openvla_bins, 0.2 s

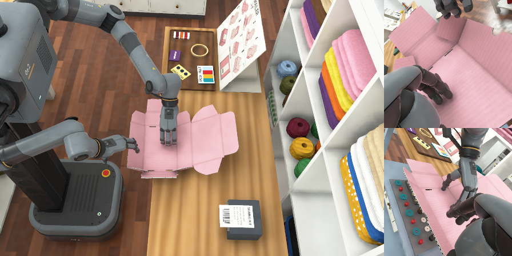R -270 92 1221, 2 51 86, 80 -52 29, 96, tips 17 -13 122, 29 106 123, 6 107 124, -18 106 121. L -105 24 1360, -3 55 83, 0 -83 55, 64, tips 16 -7 123, 27 -85 125, 6 -88 125, -16 -87 121. Base. Camera 1991, 5 -55 -83

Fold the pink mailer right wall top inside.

135 123 129 127 138 148 244 128 129 128 128 126 128 128 125 128 128 126 128 128 128 128 128 128 128 161 128 128 128 128 128 128 128 128 128 128 128 128 128 128 128
